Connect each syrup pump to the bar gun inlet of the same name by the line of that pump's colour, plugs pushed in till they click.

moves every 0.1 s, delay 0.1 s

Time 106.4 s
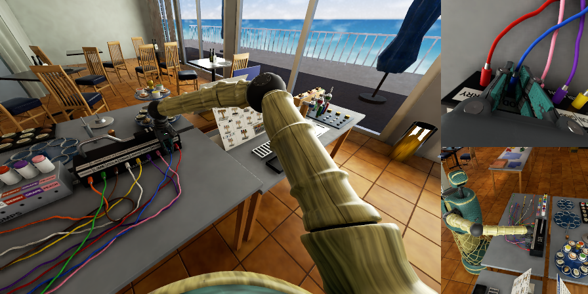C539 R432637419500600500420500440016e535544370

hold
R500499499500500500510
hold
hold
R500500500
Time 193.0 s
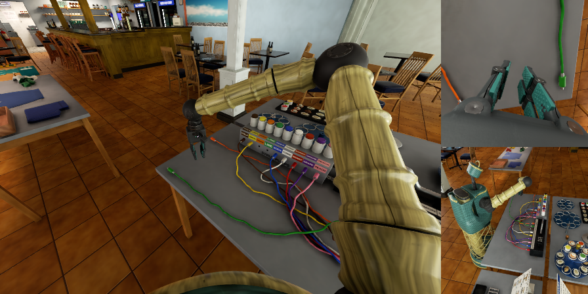C539 R473630401501600500406500465027e577525362

R461500484500482500500e471504506
R461500484500482500500e470506506
R461502484500482500500e470508506
R462505485500482501500e470508505
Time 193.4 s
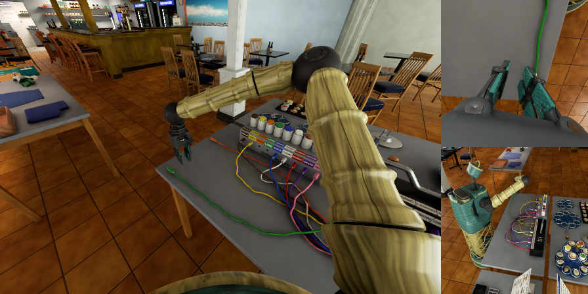C539 R456630395501600500420501440027e564527365

R468509487500483501500e473510505
R478515491500486500500
R488513495500491501500
R496507498
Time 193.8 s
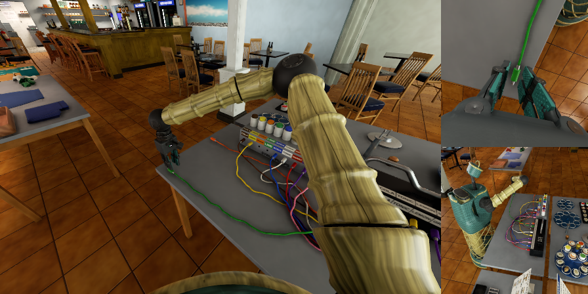C539 R443635390501600500436501423027e552532367

hold
R500499499500500500500
hold
R499504499
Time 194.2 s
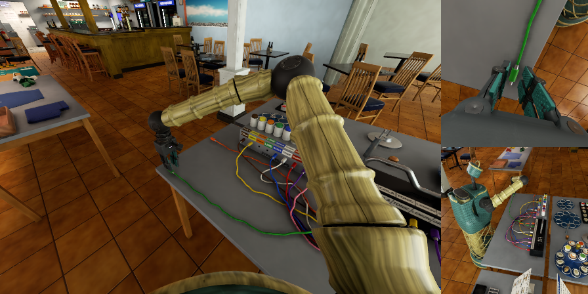C539 R443636389500600500437500422027e551533368

R499510498
R499516497500501501500
R498518498e500512504
R499516499
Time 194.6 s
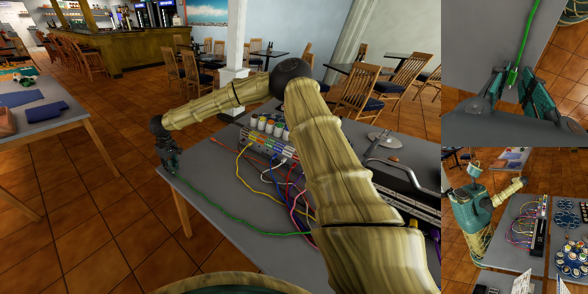C539 R442641389499600500436499423027e550534368

R500513500
R500509499
R500506499
R500504500
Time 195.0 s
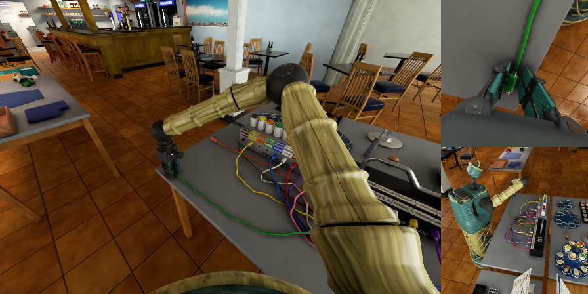C539 R442646388499600500436499423027e549538370

hold
R500501500500500500473
hold
hold
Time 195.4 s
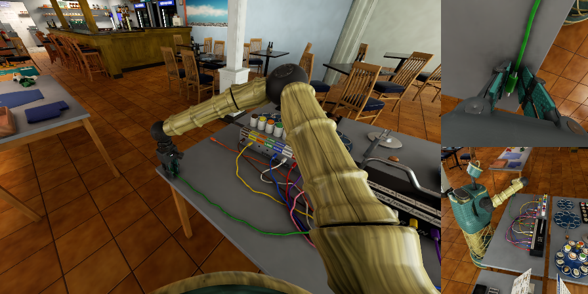C539 R442647389499600500436500423019e549538370

hold
hold
hold
R503488500
R508475501500503500500e514487496
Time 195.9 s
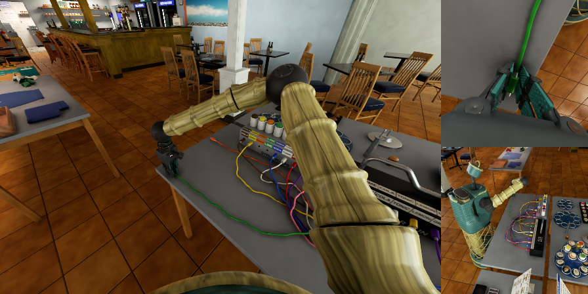C539 R442646388499600500436499423016e549538370

R520467503500510500500
R531468505499516500500
R538471506499518500500e538479490
R542476506500519499500e539482489
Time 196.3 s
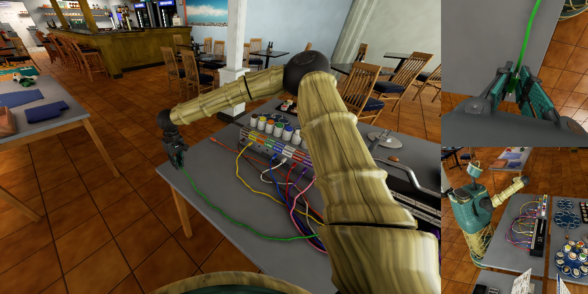C539 R455631390498600500422499438016e563528366

R544482507500519499500e539484488
R545486507499519499500e539487488
R547491508499519499500e539489487
R547495508500520499500e539492487
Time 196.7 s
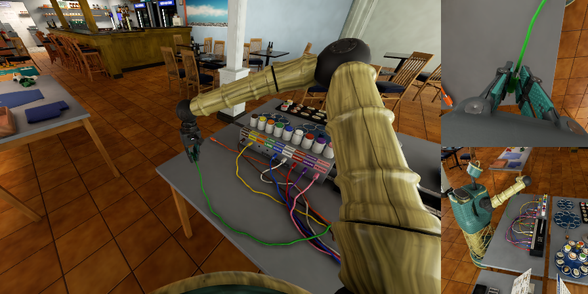C539 R472625393499600500408499460016e577523361

R547497507500519499500e538494486
R547498507500519499500e537495485
R548499507500519499500e537497485
R548499508500519499500e536498484
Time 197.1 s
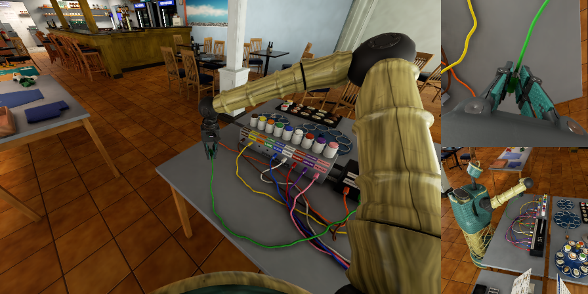C539 R493624396499600500401499489016e594520355

R547500507499519500500e535499483
R547500507500519500500e534500483
R548500507500519499500e532501483
R548500507500519499500e532502482
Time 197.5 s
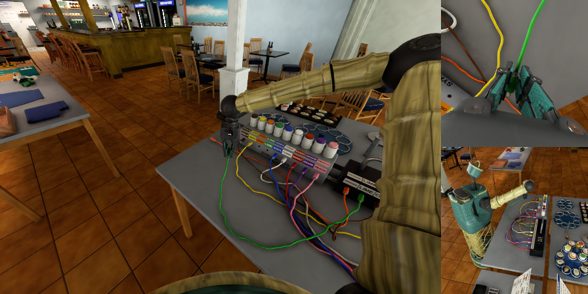C539 R517625400499600500402499522016e614520345

R547502507500519499500e531504482
R547503507500519499500e529505482
R546506507500519499500e528507483
R545510508500519499500e526509484
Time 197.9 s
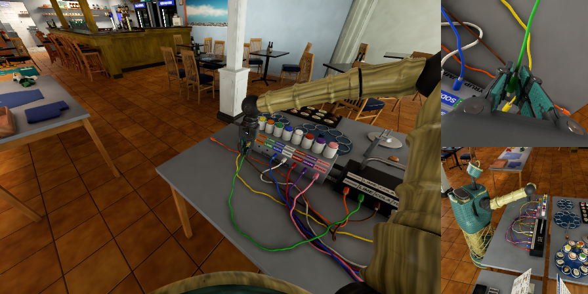C539 R536626402499600500411499546016e625522339

R543517509500518499500e521511488
R538521511500516499500e517512492
R527521512500509499500
R517519511
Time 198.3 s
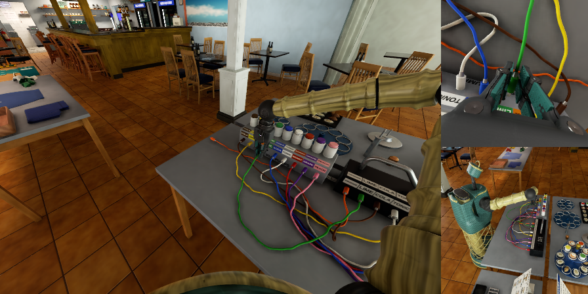C539 R554634406499600500426500567016e635527333

R507511506
hold
hold
hold
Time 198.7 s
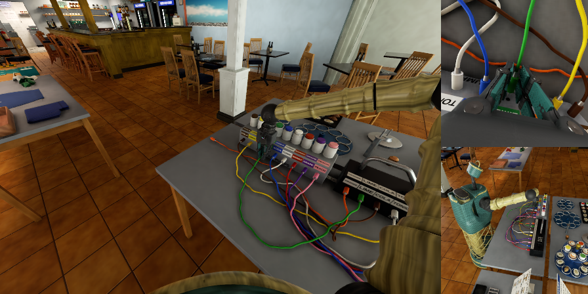C539 R557638409500600500426500567016e635529334

hold
R500499502
R501498504
R502498504
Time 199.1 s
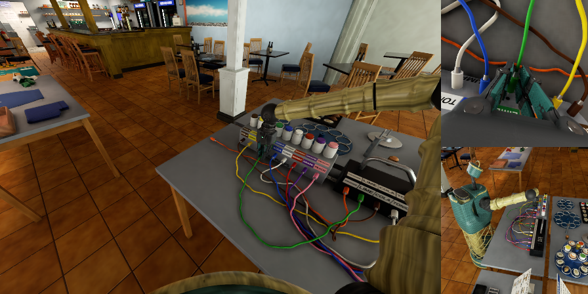C539 R557638409500600500426500567016e635529334

R503499503
R503500503
R503500504
R503499504
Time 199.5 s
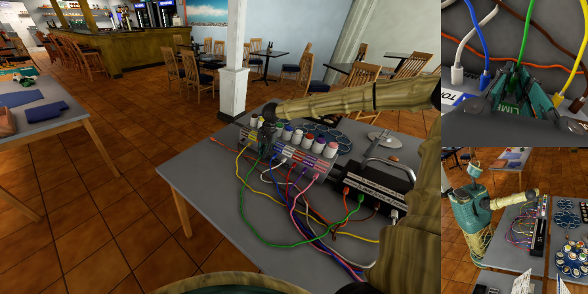C539 R558637411500600500426500567016e635529335

R503499504
R504499505
R504499506
R504499506
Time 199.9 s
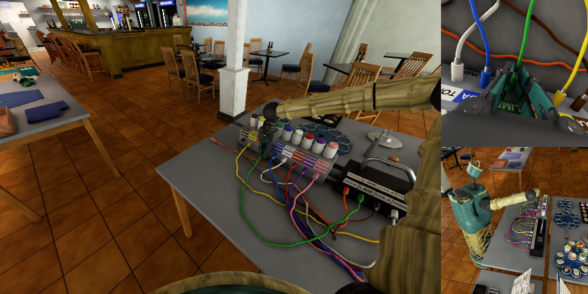C539 R560637412500600499426500567016e635530335

R505500507e502504500
R506500508
R506500508
hold
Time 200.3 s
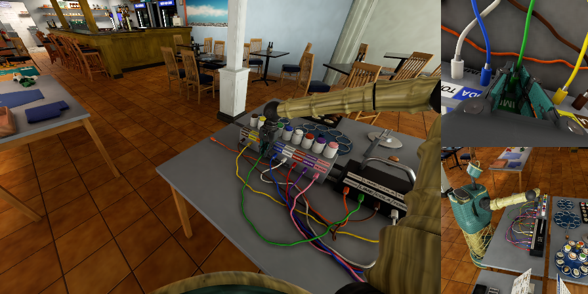C539 R561637414499600499426500567016e636531335

hold
R502500503
R499500500
R498500499
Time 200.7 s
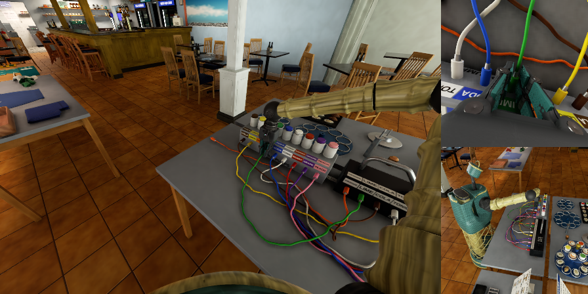C539 R561637413500600499426500567016e636531335

hold
R499499499
hold
R499499499500500500511
hold
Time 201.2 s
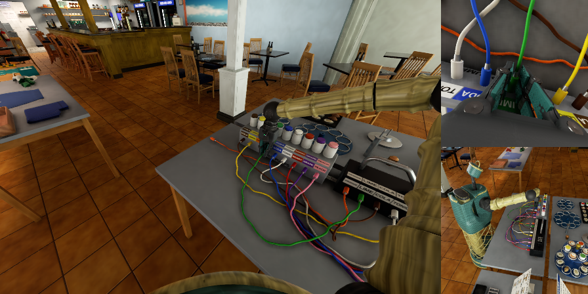C539 R560637413500600500426500567017e635530334

hold
hold
R499498499
R494489495
R488480492500499500500
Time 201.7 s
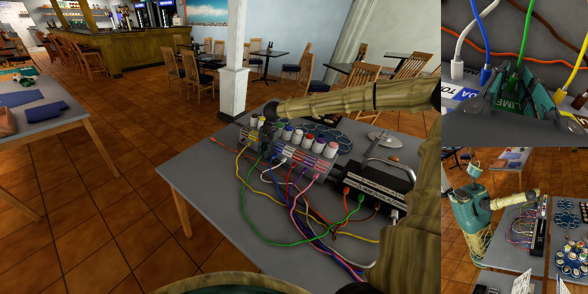C539 R560637413500600500426500567027e636530334

R480479498500493500500e492492503
R474485507500486500500e484496512
R471494516500482500500e478499518
R471499519500481500500e475502521
